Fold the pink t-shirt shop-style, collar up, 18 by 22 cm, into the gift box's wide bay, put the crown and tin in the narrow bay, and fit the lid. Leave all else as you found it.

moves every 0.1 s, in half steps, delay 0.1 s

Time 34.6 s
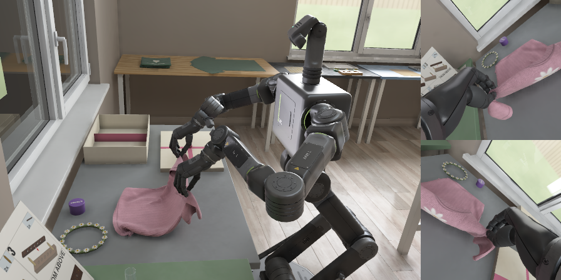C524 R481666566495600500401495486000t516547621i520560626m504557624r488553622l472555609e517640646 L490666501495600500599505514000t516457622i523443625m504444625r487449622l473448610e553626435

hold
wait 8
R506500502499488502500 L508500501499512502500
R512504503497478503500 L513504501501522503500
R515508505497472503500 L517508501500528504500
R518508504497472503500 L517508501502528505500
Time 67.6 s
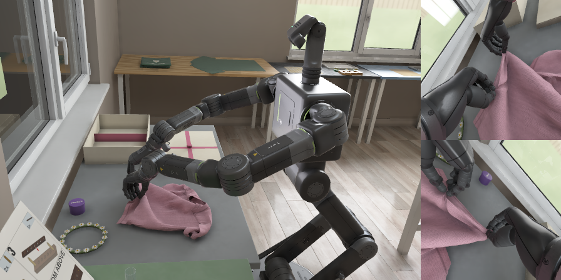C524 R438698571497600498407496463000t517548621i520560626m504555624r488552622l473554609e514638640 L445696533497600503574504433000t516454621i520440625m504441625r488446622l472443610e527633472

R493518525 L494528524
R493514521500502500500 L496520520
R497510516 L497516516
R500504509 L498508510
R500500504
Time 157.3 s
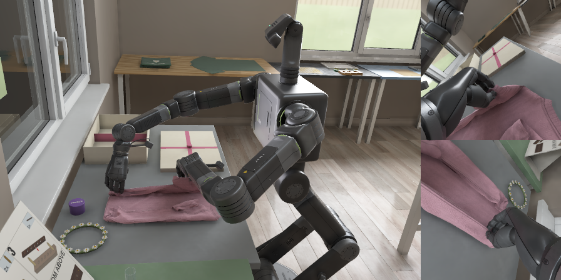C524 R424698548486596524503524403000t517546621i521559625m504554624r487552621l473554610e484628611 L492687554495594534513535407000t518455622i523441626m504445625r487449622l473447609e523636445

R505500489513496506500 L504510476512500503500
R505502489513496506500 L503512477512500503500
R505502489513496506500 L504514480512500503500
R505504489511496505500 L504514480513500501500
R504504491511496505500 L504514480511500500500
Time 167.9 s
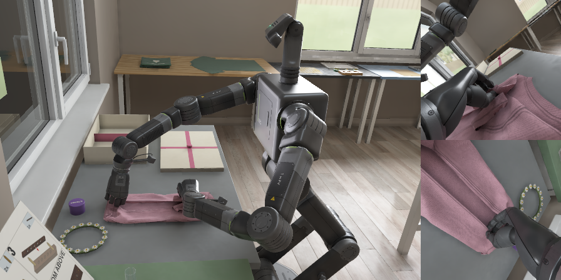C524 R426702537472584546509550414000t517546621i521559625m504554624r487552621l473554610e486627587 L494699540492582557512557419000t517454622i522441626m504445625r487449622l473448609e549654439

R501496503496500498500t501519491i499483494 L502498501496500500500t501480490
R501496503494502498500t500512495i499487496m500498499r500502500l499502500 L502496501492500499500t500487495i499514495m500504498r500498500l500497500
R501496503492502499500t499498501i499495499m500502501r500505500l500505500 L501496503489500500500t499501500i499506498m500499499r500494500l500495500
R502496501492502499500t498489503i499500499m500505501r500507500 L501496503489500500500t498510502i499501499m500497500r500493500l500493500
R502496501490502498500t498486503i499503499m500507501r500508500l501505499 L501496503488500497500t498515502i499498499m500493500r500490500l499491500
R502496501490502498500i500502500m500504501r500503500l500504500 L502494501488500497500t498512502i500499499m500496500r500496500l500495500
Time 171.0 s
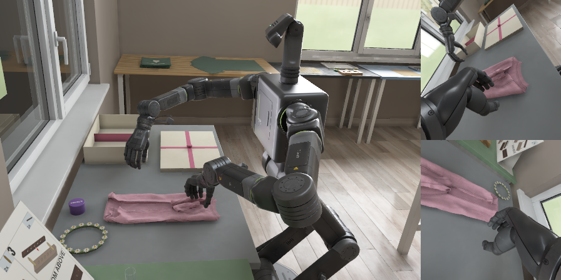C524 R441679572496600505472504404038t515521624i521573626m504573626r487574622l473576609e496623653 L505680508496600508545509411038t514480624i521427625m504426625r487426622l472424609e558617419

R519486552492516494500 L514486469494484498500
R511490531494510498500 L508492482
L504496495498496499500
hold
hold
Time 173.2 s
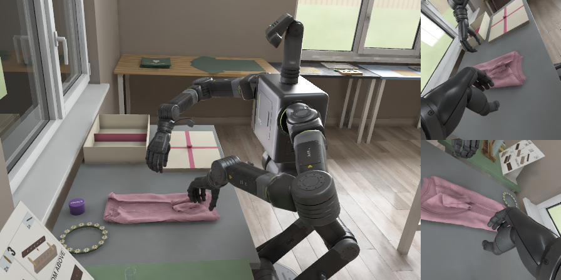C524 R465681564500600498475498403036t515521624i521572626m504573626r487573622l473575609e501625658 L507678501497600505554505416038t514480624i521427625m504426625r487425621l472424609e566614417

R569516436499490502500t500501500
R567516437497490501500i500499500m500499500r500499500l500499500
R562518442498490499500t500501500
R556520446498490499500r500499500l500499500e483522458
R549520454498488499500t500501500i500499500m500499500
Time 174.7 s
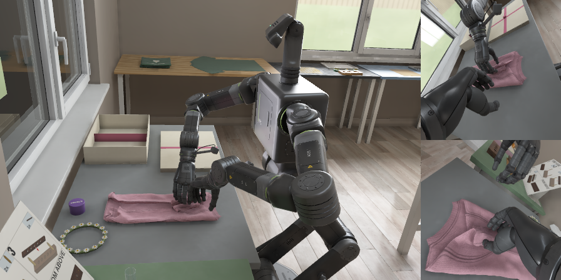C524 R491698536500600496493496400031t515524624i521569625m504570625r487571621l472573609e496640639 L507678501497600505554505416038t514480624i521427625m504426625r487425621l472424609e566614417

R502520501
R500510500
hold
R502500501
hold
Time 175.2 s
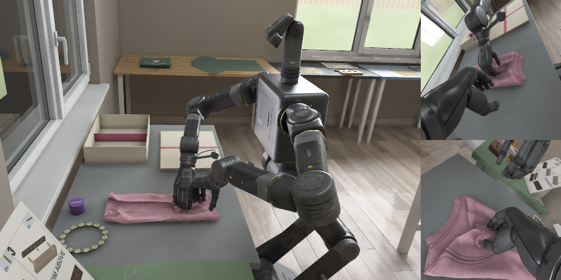C524 R491703536500600496493496400031t515524624i521569625m504569625r487571621l472573609e497643639 L507678501497600505554505416038t514480624i521427625m504426625r487425621l472424609e566614417

hold
R500486504500502500500m500501500
R500472504500506500500 Lt501500500r500501500
R499460506500508500500
R501458507500508500500
R502462510500506500500 Lt500495500i500502500m500501500
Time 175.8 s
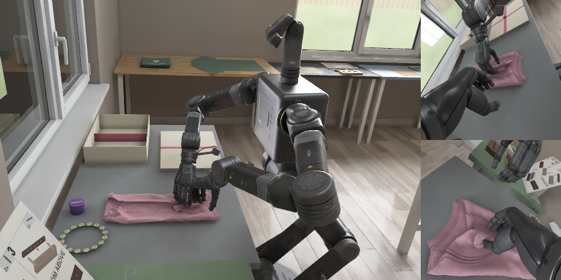C524 R492698537500600496490496401031t515524624i521569625m504570625r487571621l472573609e497642640 L507678501497600505554505416038t515480624i521427625m504426625r487426621l472424609e566614417

R504470511500506500500 Lt500499500i500501500l500501500
R505484513500512500500 L501502503500494500500t500497500i500501500
R507494514497520501500 L503504508499486502500t500501500i500499500r500501500
R514502519497522501500 L507510514501482503500t500501500i500500501
R518504523497522503500 L509516519501482503500i500499500
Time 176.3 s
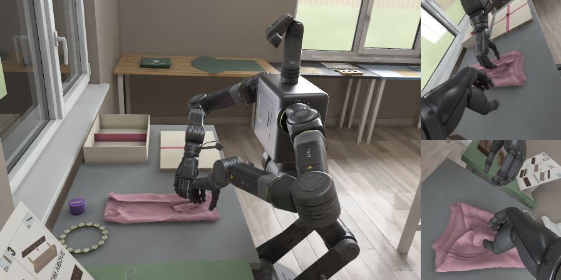C524 R493693540499600495477495403031t515524624i521569625m504570625r487571621l472573609e499642644 L508679502496600505560506421036t515478624i521427625m504427625r487427621l472425609e566615417

R522504529497522503500 L510522522502484501500i500501500
R526506531497524501500i500501500 L511524524502484501500i500502500l500501500
R527508534497524501500e533518530 L511528529501484503500i500501500m500501500
R529508534497522501500 L512532532501482503500m501500500r500501500
R529508534497522501500 L514532532501482503500t500496500i500502500m500501500e479540513
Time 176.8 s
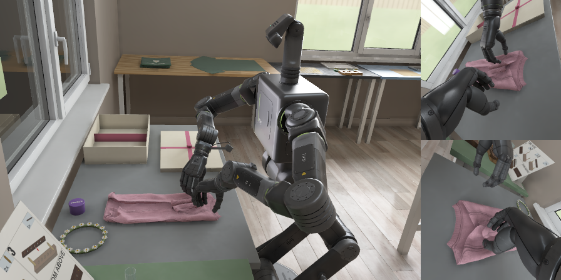C524 R499695546496600493460492409032t515524624i521570625m504570625r487571621l472573609e506647650 L510685507494600505570508429035t515478624i521429625m504428625r487427621l472425609e564620418

R529508534497522501500 L514532532501482503500t500499500i500501500
R529508534497524501500 L514532532503484503500t500497500i500502500m500501500
R528508532497524501500 L512532532503484503500t500501500i500499500m500499500r500501501l501501500
R527508529497522501500 L511530529501482503500m500501500
R524506526497522501500 L510526526502482501500i500499500m500499500
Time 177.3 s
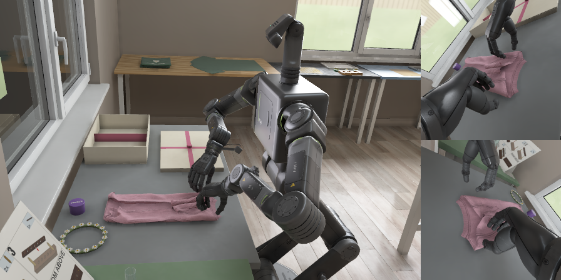C524 R506697554494599492443490418032t515524624i521570625m504570625r487571621l472573609e516651657 L514693515491599506579511440033t515476624i521430625m504428625r487428622l472426609e560632422

R520506524497522501500 L508522521502482501500m500501500l500501500
R516504518497522501500 L506518516501484503500i500501500
R509502510499514502500 L505510509
L501502503500496500500
hold
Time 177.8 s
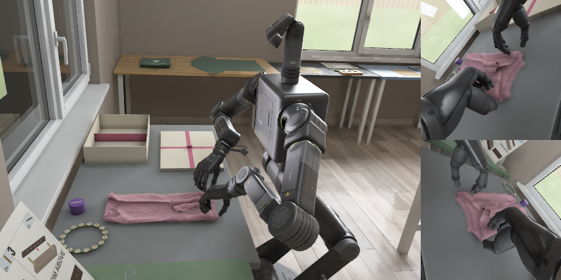C524 R510698558491599491431487428032t515524624i521570625m504570625r487571621l472573609e524656660 L516698519489599506586512450033t515477624i521430625m504429625r487429622l473427609e559642427

hold
L499500502
hold
hold
R498500499
R496500498
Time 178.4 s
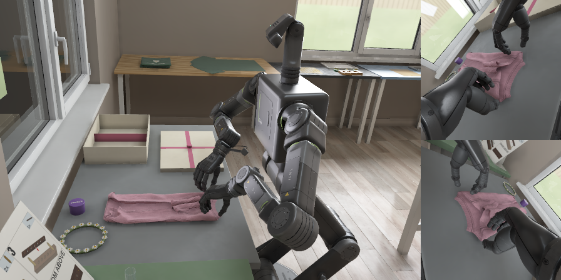C524 R510698558491599491431488428032t515524624i521570625m504570625r487571621l472573609e524656659 L515698519490599506586512451033t515477624i521430625m504429625r487429622l473427609e559642427

hold
hold
hold
R500510500 L500508500
R500518500 L500518500
R500528500497500501500 L500526500
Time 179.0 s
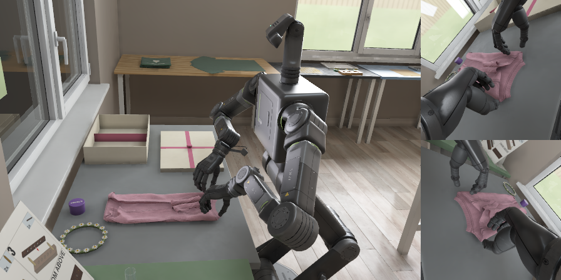C524 R509699558491599491431488428032t515524624i521570625m504570625r487571621l472573609e525656659 L516699519490599506586512451033t515477624i521430625m504429625r487429622l473427609e559643427

R499528502 L498528499
R499528502 L498526499
R499522502 L500522500
R500514500 L499512502
hold
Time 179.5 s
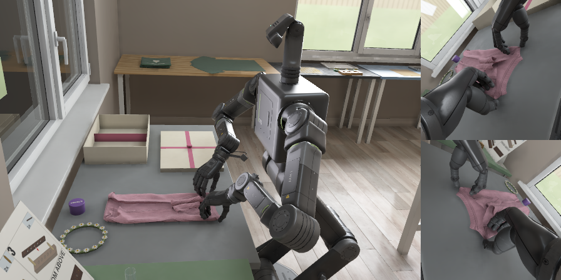C524 R509704558491599490432486428032t515523624i521570625m504570625r487571621l472573609e527657660 L516704519490599506586512450033t515477624i521430625m504429625r487429622l473427609e560644428

hold
Rt502498501 L496508498t502500501
hold
R497512501499502502500t501501501i500498500m500499500r500496500l500496500 Lt502501501i500501500r500503500l500503500
R496512500t502505499i500496499m500498499r500494500l500494500 L496508498t502496500i500504500m500502500r500506500l500506500
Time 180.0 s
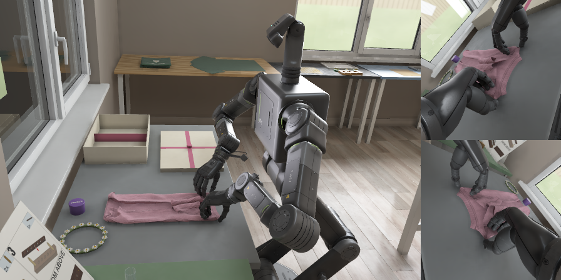C524 R510704558491599490432487428031t514524624i521570625m504570625r487570621l472573609e527657660 L516704519490599506586511450032t514477624i521430625m504429625r487429622l473427609e560645428

R494512499t502511498i500493499m500496499l500494500 L494508499t502489498i500507499m500503500
R493512497t502517496i500491498m500495499r500496500 Lt503482496i500510498m500505499r500504500l500504500
Rt503522493i500490497m500494498 L491508500t503480494i500510497m500506498r500503500l500503500
R494508498t502516495i499491498m500494499r500498500l500498500 L493504501t502483494i499510497m500507498r500504500l500503500
R498504499m500496499r500497500l500497500 Lt501490497m500506499l500504500
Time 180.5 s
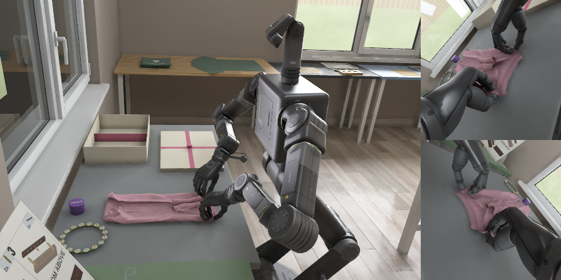C524 R508705557490599490431486429004t516543619i521560623m504564623r487563621l472566610e527658659 L515705519490599506586512450007t517459620i521440623m504435623r487436622l472434609e560645428

R498504499t500503500m500497500l500496500 L497502501t500496499r500503500
Rt501505499i500494499m500496500r500497500l500496500 Lt500494499i500506499m500503500r500503500l500503500
R496504498t501504499i500495499r500497500 L496502500t500495499m500503500l500503500
Rt501506499i500494499m500496500r500497500l500497500 L496502500t500494498i500507498m500503500r500503500
R496506498t501505499r500497500 L495502502i500507498m500504500r500503499l500503500
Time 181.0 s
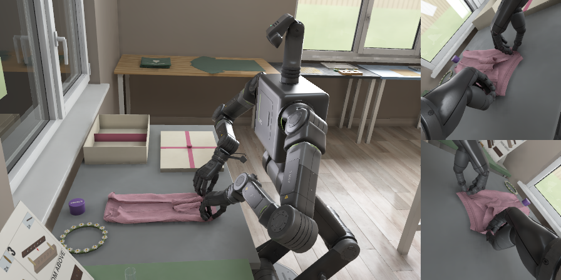C524 R508705557490599489431485429001t516543620i521558624m504560624r487559621l472561610e527658659 L514705519489599506586512450000t516456620i521442624m504440623r487441622l472439609e559645429

R496506498t501508497i500493498m500496499l500498500 L495504502t501493498i500508498
R496506498t501508497r500497500l500498500 L495504502r500502500
R496506498t501511496i500491497m500496499 L496504500t501488496i499510497m501504499r500502500l500502500
R494506499 L494504499r500502500
R494506499t502516493i499488496m501494499l501499500e491496496 L494504499t502485494i499512496m500505499r500502500l500502500
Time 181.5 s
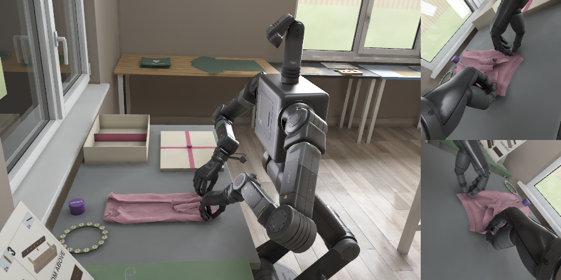C524 R508705556490599489431485429000t516543621i521558624m504558624r487555622l472558610e526658658 L514705520489599506586512450000t516456621i521443624m504443624r487445622l472443609e559646429

R494506498t502517492i499487495m501494498 L493504501r500502500l500502500
Rt502518492i499486495m501494498r500499500l500498500 Lt502482492i500514495m500505499
R496506498m500494498 L494504499t502481491i499515494m501505498r500502500l500502500
R496506500t502519491r500499500 L496504500i499515494m501505498
Rt502520491i500485494m500493497r500499500l500499500 Lt503481491i499515494m500506498r500502500l501502500
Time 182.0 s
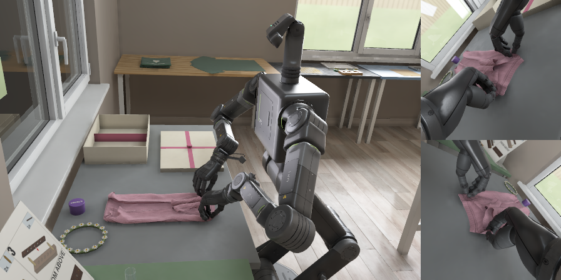C524 R507705555490599489431485429000t516543621i520558625m504557624r487554621l472556610e525658658 L513704520489599506586512450000t515455621i521444625m504444624r487447622l472445609e558646429

Rr500499500 Li499515494
Rr500499500 Lm500506498
Rr500499500l500499500 Lt503484492i498513495r500501500l500501500
Lm501506497
hold
Lm501507497r500501500l500501500
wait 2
R497500501 L497498497
R496492500503500497500 L495492496i500515494
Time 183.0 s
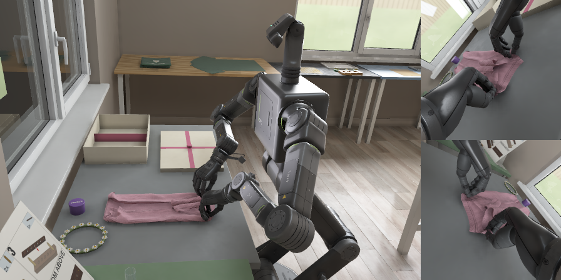C524 R507705555490599489431485429000t517544621i522558625m504557624r487553622l472554610e525658657 L513704521489599506586512450000t515452620i520446625m504445624r487450622l473448609e558646430

R494484499i498484494m500492497 L493484497499500497500
R492476499503500497500r500499500 L494476499t503483492e484486497
R494472499t502520490 L494470499499500497500i496513494r500501500
R494470499502500496500t502521490i500483493m501492497l500499500 L494470499m500507497l500501500
R494470499503500497500r500499500 L494470499499500497500i496513494m500508497
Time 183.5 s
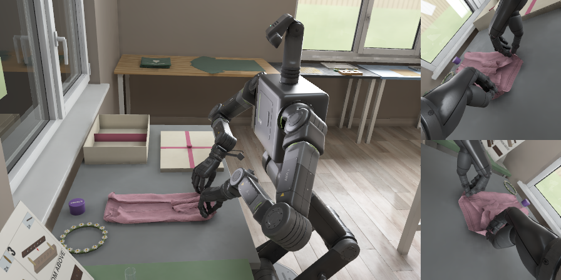C524 R506701555491599491431488429000t516543622i520558625m503557625r487552622l472554610e522657657 L512700520491599506586511450000t515451620i524448625m504445625r487450622l473448609e555644429

R494472498 L496472500
R496478498503500497500 L496478498499500497500t504483491i499516493r501501500
R496482500 L496482498498500499500l500501500
R497488501 L496488500498500499500r500501500
hold
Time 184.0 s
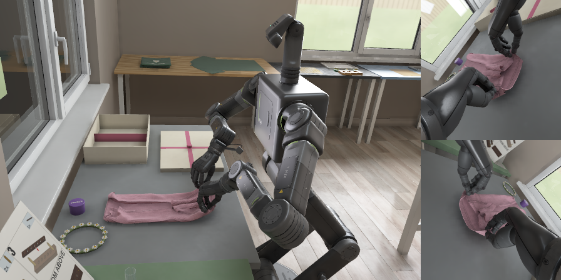C524 R505695555494600494431491428000t517543622i523558625m504557625r487551622l472553610e519655655 L510694520492600505586509450000t514451620i521448625m503446625r488451622l472449609e553641428

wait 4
L498500499
hold
L498500499
hold
hold
R494490499501500498500 L494490499
R487478499 L487478499499500497500
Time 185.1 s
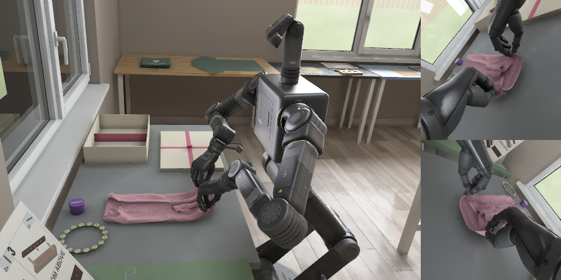C524 R505694555494600494431491428000t517543622i523558625m504557625r487551622l472553610e518655655 L510694520492600504586509450000t514451620i522448625m503446625r487452622l472450609e553641428

R482468496501500498500 L481468498
R479464498502498496500 L479464498500500496500
R477460497 L477460499
R476458496502500496500e468474493 L475458498500500496500
R476458496e468472493 L475458498
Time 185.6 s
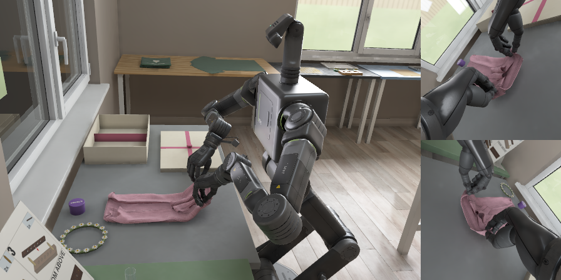C524 R501687555496600495431493428000t517543622i523558625m504557625r487551622l472553610e514652654 L506687519495600504587507450000t514451620i522448625m503446625r487452622l472450609e549637428

R472458499502500496500e470472494 L473458497500500496500
R470462498 L471462496
R469464495502500496500 L469464497
R469466495502502496500 L467468496500500496500
R467468496501502494500 L467470496501500494500
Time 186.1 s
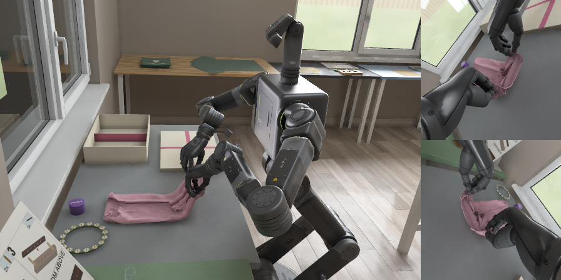C524 R493677554499600496431496428000t517543622i523558625m504557625r487551622l472553610e505645651 L498677518498600504587504450000t514451620i522448625m503446625r487452622l472450609e542631428

R460470496501502494500 L461470494501498494500e476474505
R459470495501500494500 L459470495500498496500e474472504
R457470494502500494500 L454470495501498494500
R452470494502502494500 L452470494501498494500
R450472494 L450472494501498494500
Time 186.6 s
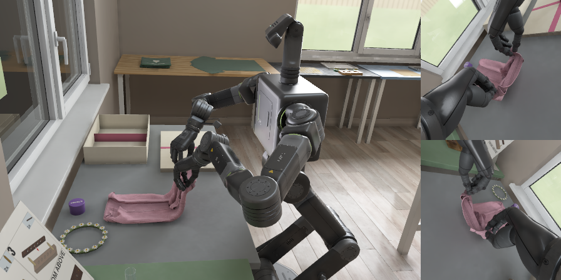C524 R485671553504600497430500428000t517543622i523558625m504557625r487551622l472553610e501641649 L489671517503600504587500451000t514451620i522448625m503446625r487452622l472450609e537626429

R450474494502502496500 L450474494498498495500
R450476494502502494500 L450476494498500495500
R448478495502502494500 L450476494500500496500
R448480495502502494500 L449480493501498494500
R450482494501500494500 L450484496
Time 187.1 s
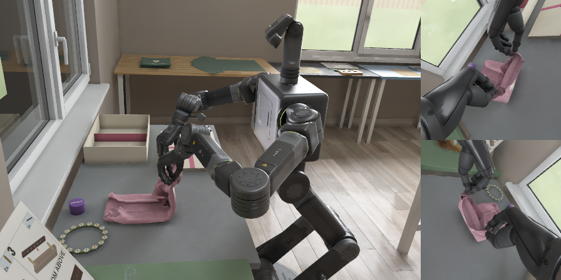C524 R472665551508600499429505430000t517543622i523558625m504557625r487551622l472553610e496636645 L477665516508600503588495452000t514451620i522448625m503446625r487452622l472450609e531622432

R452488494501502494500e484482482 L450488496500498496500
R452492494502502496500 L452492494500498496500
R455496493502502496500 L455496493501498494500
R455500493502500496500 L455500493500498496500
R454504495502502494500 L455504493500500496500
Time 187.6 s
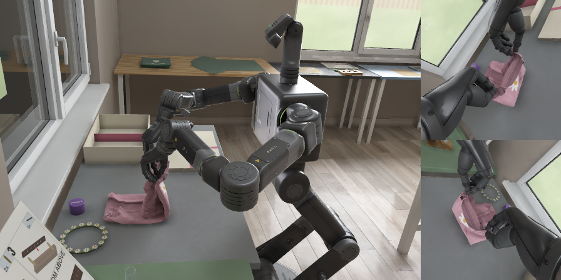C524 R460662550513599500429509431000t517543622i523558625m504557625r487551622l472553610e492633640 L465662514513599504588490453000t514451620i522448625m503446625r487452622l472450609e525621437

R452506494502502494500t501522489 L452506494498500495500
R452510494 L452510494498498495500
R452512494502500496500 L452512494500498496500
R452516494502502496500 L453516493500498496500e476498525
R452516494502502494500 L452518494500498496500
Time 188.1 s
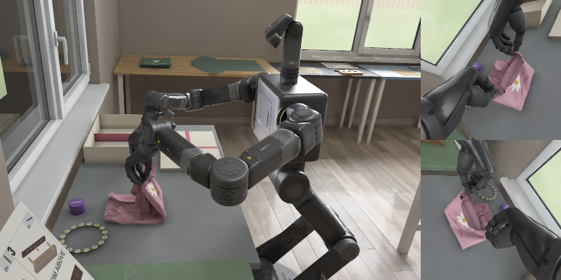C524 R448665549518598501429514431000t517544622i523558625m504557625r487551622l472553610e489632634 L453665513518598503588486454000t514451620i522448625m503446625r487452622l472450609e519621443

R455520493502502494500 L454518495500498496500
R456520496 L457520494500498496500
R459522495502500496500 L459520495500498496500
R460520496502502496500 L460522496500500496500
R465520496502502494500 L465522496500500496500
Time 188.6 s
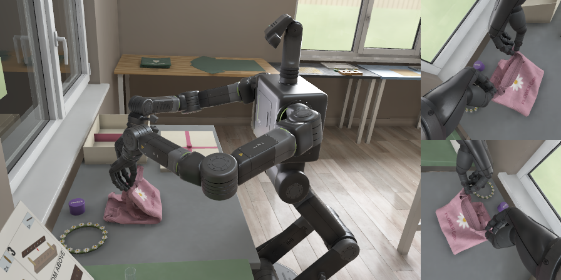C524 R436670547522597503429518432000t517544622i523558625m504556625r487551622l472553610e487632626 L441670511523597504588481456000t514451620i522448625m503446625r487452622l472450609e513622450

R469522495502502496500 L469522495500498496500
R471526496 L471524496499498497500
R473528497500500500500 L473528497
R473532497 L473534497
R475536498 L475536498
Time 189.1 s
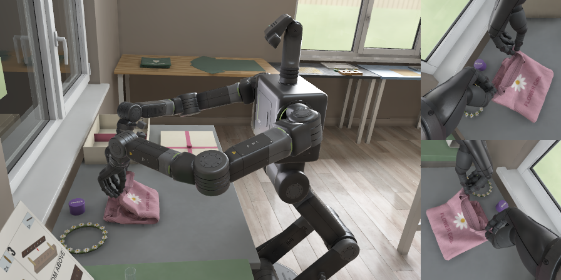C524 R428676546526597504429521433000t517544622i523558625m504556625r487551622l472553610e486632618 L433676510526597504587478456000t514451620i522448625m503446625r487452622l472450609e509624458

R477540499 L477540499
R477542499 L477540497
R479538498 L479540498
R482536496 L481534498
R487528499 L487530499
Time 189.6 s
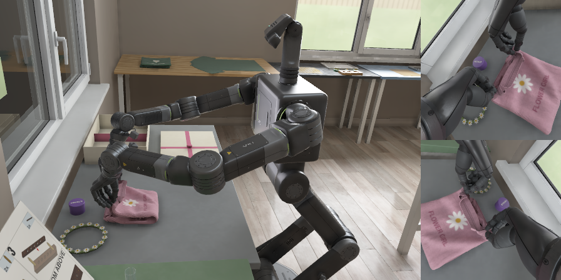C524 R422687545526597504429521433000t517544622i523558625m504556625r487551622l472553610e486634611 L427686510526597504587478456000t514451620i522448625m503446625r487452622l472450609e506628465

R490522498 L490522498
R495512502 L496512500
R500504500
hold
hold
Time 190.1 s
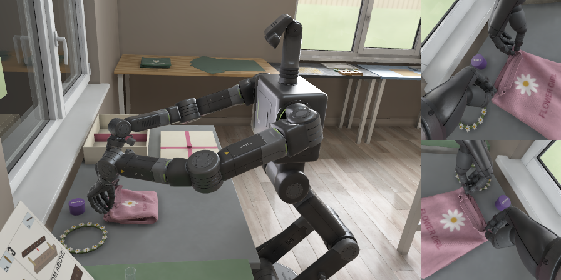C524 R419692545525597504429521433000t517544622i523558625m504556625r487551622l472553610e486635607 L424692509526597504587478456000t514451620i522448625m503446625r487452622l472450609e505630470

hold
hold
R504496502 L503494499
R504494502 L504494500
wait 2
L502498501
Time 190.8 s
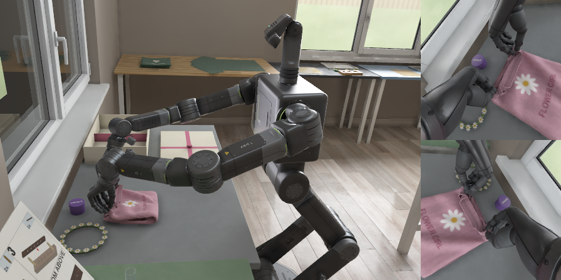C524 R419691545525597504429521433000t517544622i523558625m504556625r487551622l472553610e486635607 L424691509525597503587479456000t514451620i522448625m503446625r487452622l472450609e505630469

hold
R502500501 L502500501
R500504500 L500504500
R497508501 L497508501
R496512500 L495510502
R493514501 L493514501
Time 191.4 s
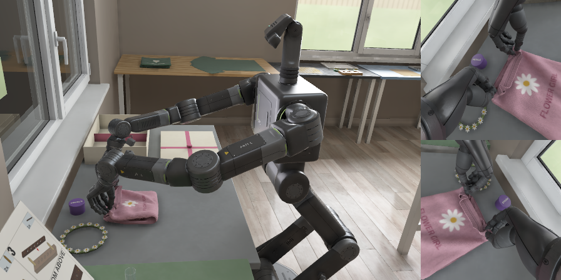C524 R419693545525597504429521433000t517544622i523558625m504556625r487551622l472553610e486635606 L424693509526597503587478456000t514451620i522448625m503446625r487452622l472450609e505630470

R493514501 L494516499
R493514501 L494516499
R495514502 L495514502
R496512500 L496512500
R497510501 L497510501
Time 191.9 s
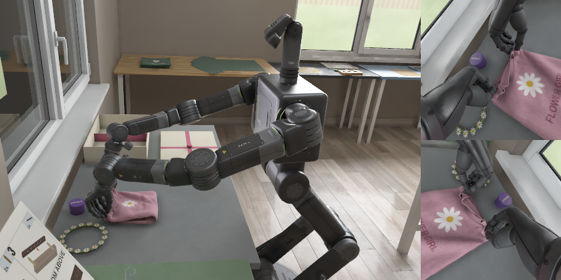C524 R416697545526597504429521433000t517544622i523558625m504556625r487551622l472553610e486635601 L421697509526597503587478456000t514451620i522448625m503446625r487452622l472450609e504632476

R497506501
L502502501
L502498501
hold
hold
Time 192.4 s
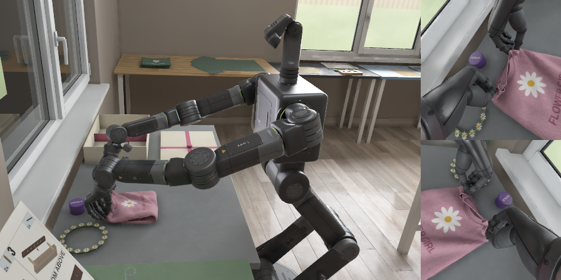C524 R416699545525597504429521433000t518544622i523558625m504556625r487551622l472553610e486634599 L421699509526597503587478456000t514451620i522448625m503446625r487452622l472450609e503632478

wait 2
R502496501501500503500 L502496501498500504500
R500496500499500506500t500516493i497487495m500494497r500501500l500501500 L499496502499500506500t504488495i498511495m501505497r500498500l500498500
R498496499499500508500t499503499i498494498m500498499r500505500l500505500 L499496502499500508500t502502501i499502499m501500499r500493500l498493500
R499496497498500510500t498492502i498501500m500503500r500508500l500506500 L497496501499500508500t501511504i500496500m501497500l500493500
R497496497498500510500t498489502i499503500m501505500r500508500l502506499 L497496503499500508500t501517504i500492500m501493500r500489500l500491500
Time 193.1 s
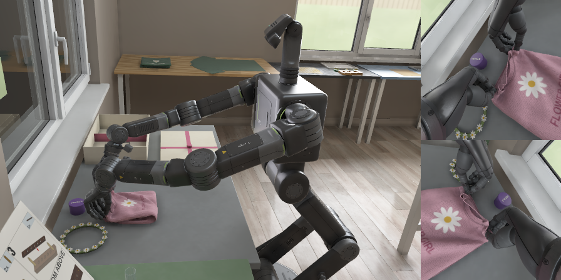C524 R415698545522598503428518433000t517543622i521558626m504557625r487554621l472556610e486636602 L420698510522598503588482456000t514452621i521446626m504446625r487448621l472446609e504632476

R497498497499500508500t498490502i500502500m500504500l500505500 L494496504500500509500t502512503i500497500m500496501r500495500l501495500e501496498
R495496496499500508500t499491501i500505500m500505500r500505500l500507500 L494496504498500510500t501511501i500493500m500494500r500492500l500493500
R495496496499500508500t500496500i500503500m500502500l499505500 L493496501498500510500t500503500i500498500m500498500r500497500l500496500
R497496497498500510500t500496500i500505500m500504500r500505500l500506500 L497498503499500508500t500506500i500494500m500494500r500494500l500493500
R497496497498500510500t500498500i500502500m500502500r500503500l500503500 L496496505500500509500t500502500i500498500m500498500r500498500l500497500
